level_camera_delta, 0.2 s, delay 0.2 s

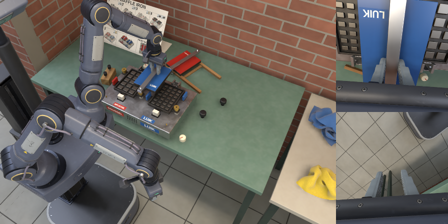R -76 1055 450, 0 100 0, -44 0 90, 36. L -78 1086 1112, 1 100 0, -87 0 49, 24. Base. Camera 2096, -1 79 61, 100 1 0

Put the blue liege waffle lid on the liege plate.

R500500500 L520500477499501501476 B500500500
